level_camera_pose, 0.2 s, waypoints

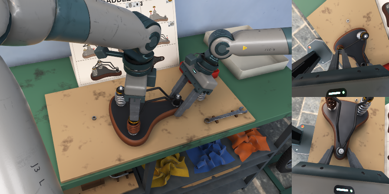R 146 642 566, -39 91 -16, -37 0 93, 54. L 10 546 447, 0 100 0, 5 0 100, 12. Base. Camera 676, 5 73 68, 100 -8 0
R537661391461591484463500593054 L502636362500600500505500600012 B500500500

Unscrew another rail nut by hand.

R537661391461591484463500593044 L502636362500600500505500600022
